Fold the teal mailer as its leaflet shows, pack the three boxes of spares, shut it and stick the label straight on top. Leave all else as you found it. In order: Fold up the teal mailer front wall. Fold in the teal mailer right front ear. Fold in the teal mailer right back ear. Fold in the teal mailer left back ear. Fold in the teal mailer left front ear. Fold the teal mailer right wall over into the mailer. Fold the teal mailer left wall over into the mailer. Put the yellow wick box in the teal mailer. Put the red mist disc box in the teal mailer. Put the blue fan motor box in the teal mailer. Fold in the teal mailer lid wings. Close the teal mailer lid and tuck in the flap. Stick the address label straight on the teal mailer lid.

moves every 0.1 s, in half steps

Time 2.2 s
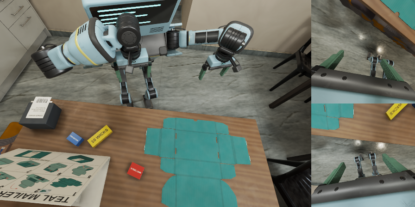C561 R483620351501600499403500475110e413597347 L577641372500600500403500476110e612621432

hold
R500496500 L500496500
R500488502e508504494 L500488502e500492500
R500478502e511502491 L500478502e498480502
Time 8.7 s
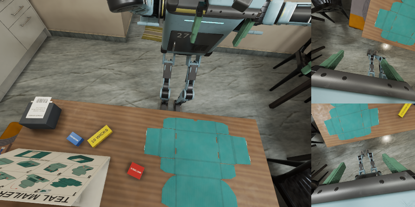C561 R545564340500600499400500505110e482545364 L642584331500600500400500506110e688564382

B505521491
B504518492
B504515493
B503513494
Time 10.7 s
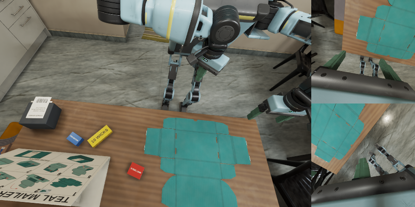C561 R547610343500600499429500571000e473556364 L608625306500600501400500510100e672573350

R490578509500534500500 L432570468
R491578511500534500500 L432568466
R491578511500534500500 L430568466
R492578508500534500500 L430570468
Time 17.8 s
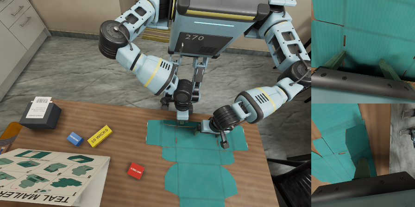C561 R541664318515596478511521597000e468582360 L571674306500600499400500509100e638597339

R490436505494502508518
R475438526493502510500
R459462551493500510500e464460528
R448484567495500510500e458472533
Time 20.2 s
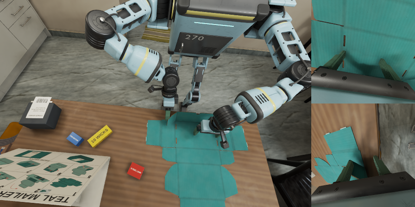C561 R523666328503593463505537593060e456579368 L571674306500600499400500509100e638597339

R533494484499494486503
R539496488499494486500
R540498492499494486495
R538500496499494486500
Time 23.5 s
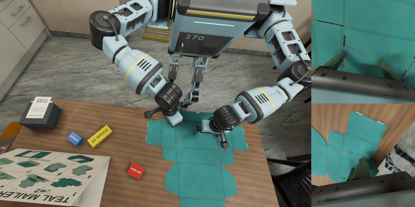C561 R524652311516599496447512584000e461578364 L571674306500600500400500510100e638597339

R470510460498462506500
R474512462498464506500e519508487
R476516461498464506500
R478518461498462506500
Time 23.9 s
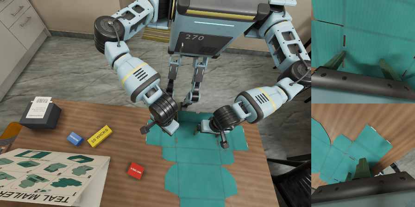C561 R518654303512599499425510566000e465581362 L571674306500600500400500510100e638597339

R484520461498462506500
R486524461498464508500
R487528459498464508500
R489530459498462506500
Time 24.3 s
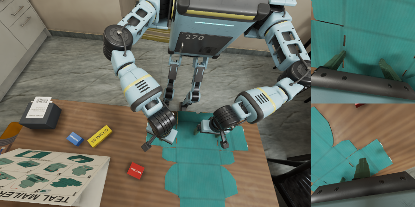C561 R514659294507600501410506542000e472586358 L571674306500600500400500510100e638597339

R492530460496462506500
R492532460496464506500
R492536460498464506500
R494542462498466506500
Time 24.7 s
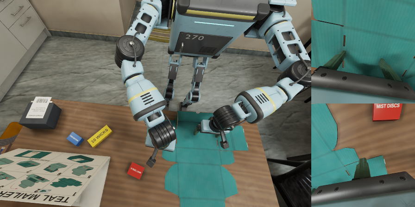C561 R512666286502600501401502516000e482592354 L571674306500600500400500510100e638597339

R496546474498476504500
R497544488498490502500
R498528496
hold
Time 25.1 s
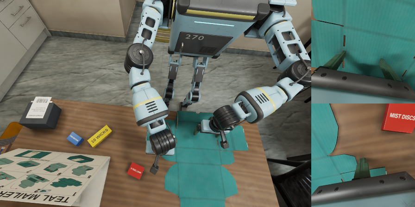C561 R512673283501600500400501505000e488598353 L571674306500600499400500510100e638597339

hold
R512508499
R524506501
R526504500
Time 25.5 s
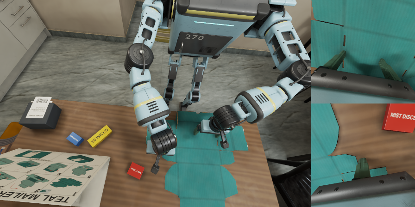C561 R513673283500600500400500505000e489598353 L571674306500600500400500510100e638597339

R516504501500500496500
R508494502501500484500
R508484502500500470500
R512476501498500462500
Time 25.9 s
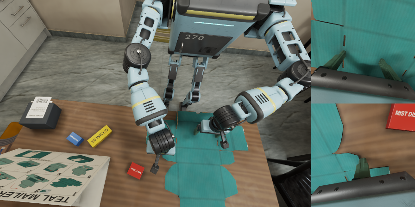C561 R515671283510599500401510505000e485598353 L571674306500600500400500510100e638597339

R514474501498500460500
R518474499500500464500
R522476499500500470500
R528476498499500482500
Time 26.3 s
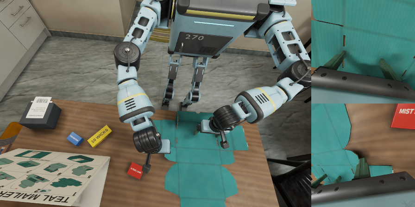C561 R517666283534594498406534505000e478599356 L571674306500600500400500510099e638597339

R534480500
R540484500500500504500
R542490497503500514500
R540492496501500518500
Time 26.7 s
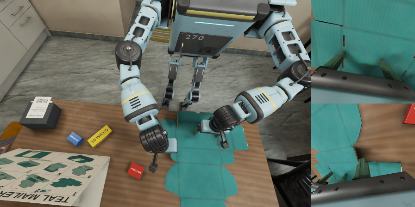C561 R524662282532595498406532505000e481597355 L571674306500600500400500509099e638597339

R540498496501500518500
R538502496501500514500
R538504498501500510500e541490487
R536512498500500506500
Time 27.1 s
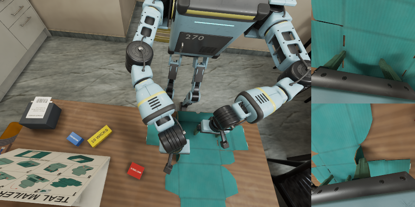C561 R532662282522598499403522505000e490594352 L571674306500600500400500509099e638597339

R534518496
R530524496
R526528496
R520534499
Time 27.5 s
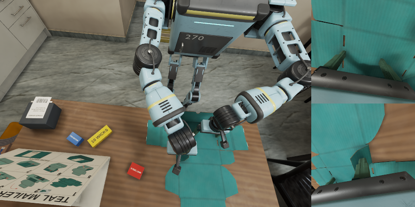C561 R539666282521598499402521505000e497597351 L571674306500600500400500509099e638597339

R514536499
R506524498
R502504498
R500464498500500504500
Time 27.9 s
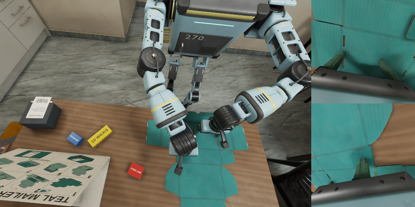C561 R541671282521598499402521505000e500600351 L571674306500600500400500509099e638597339

R500426500501500510540 L502508502
R505414512501500512540 L504476500
R510428531501500514540 L512442495500500500460
R519460557501500514540 L531438476500498500460
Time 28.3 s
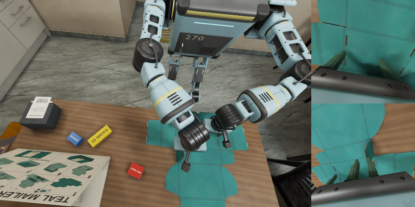C561 R542655284512599499401512505030e496588351 L572668306500600500400500509093e640595339

R529496576501500512540 L554462459500498500460
R532532572503500512540e488488503 L567486446500498500460
R534556558503500512540e512500499 L573496442500498500460
R528574540503500510527e524524497 L573500442500498500460
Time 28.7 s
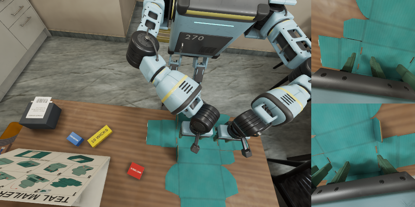C561 R548659299503600500400503506088e493584351 L585663295500600500400500508036e647592340

R522582525500500506500 L573500442500498500464
R511570511 L571502442
R504550504 L567508446e504502500
R500524500 L548532461
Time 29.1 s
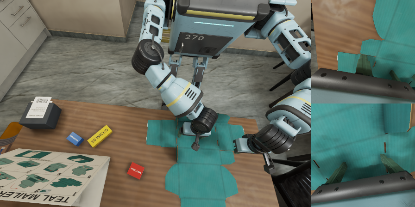C561 R551672303500600500400500506100e497591351 L601663283500600500400500507000e650593341

R498522500 L529556474
L511564487
L502548494500498498500
L498526498
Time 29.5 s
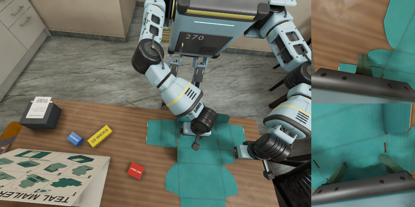C561 R551672303500600499400500506100e497591351 L604674280500600500400500506000e647600341

L500508498500500500500
hold
hold
L490506501
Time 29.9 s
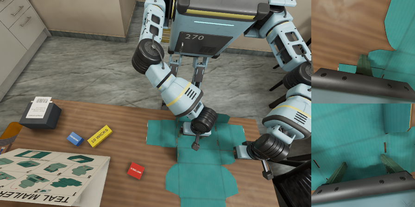C561 R551672303500600499400500506100e497591351 L604674280500600500400500506000e647600341

L482504503500498500500
L482504503
L486504501500500504500
L486494501501500518500
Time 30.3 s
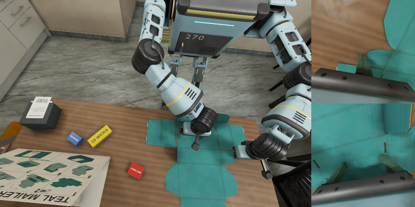C561 R551672303500600499400500506100e497591351 L604674280499600500400499505000e647600341

L486484501502502532500
L484476501502502538500
L482476501502502540500
L476474501502502536500e535504512
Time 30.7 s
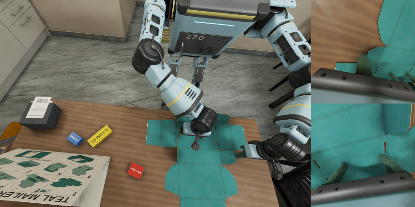C561 R551672303500600499400500506100e497591351 L603670280476597501403476505000e656601343

L472476502502500530500
L466476502503500520500
L462482504502502508500
L462486502500502494500
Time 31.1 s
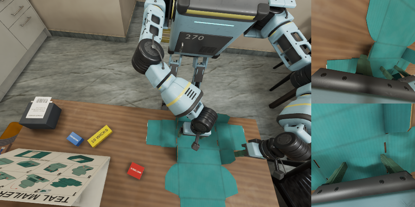C561 R551672303500600499400500506100e497591351 L596665281464593502407464505000e658601344

L464488500499500486500
L462494500499500482500
L460500498499500482500
L460504498501500486500
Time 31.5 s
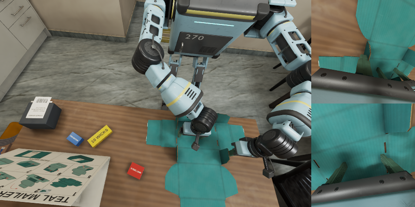C561 R551672303500600499400500506100e497591351 L588663281476597501403476506000e650598341

L460506500501500490500
L464512500500500494500
L466518500
L470526498e470506498
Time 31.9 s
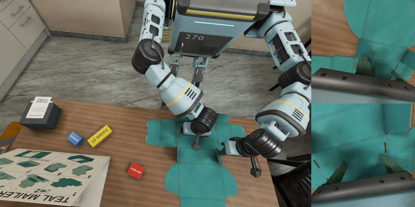C561 R551672303500600499400500506100e497591351 L580666282479598501402479505000e641599340

L474532498
L482534499
L488536499
L494524498
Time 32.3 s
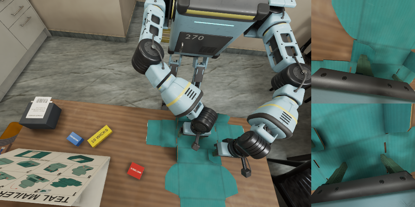C561 R551672303500600499400500506100e497591351 L577672282479598501402479505000e636602340

hold
hold
L498474498496514496500
L500442498492528492500
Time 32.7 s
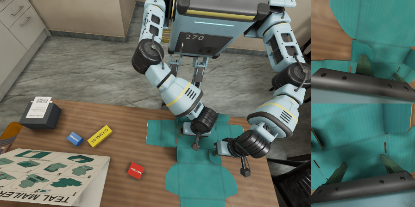C561 R551672303500600499400500506100e497591351 L577670282481598500402481510000e636601340

L502428498489534491500
L504434502489534491518
L511446511489532491500e522456497
L519456521491532489500
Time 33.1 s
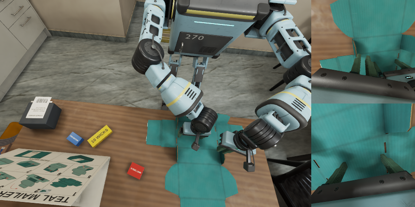C561 R551672303500600499400500506100e497591351 L578655284488599495408491538018e640591339

L526472532491534489500
L533486542489534491500
L541494550489534491500
L543498555491534490500
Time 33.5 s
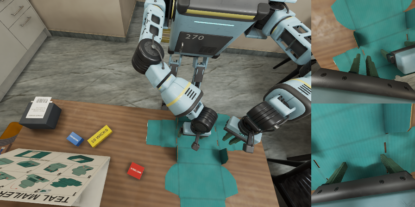C561 R551672303500600499400500506100e497591351 L586651294494599490421501561018e652586341

L542502558491532490500
L538502558489532491500e555484519
L534502560489534489500e549482519
L530502562491534489500e543484519
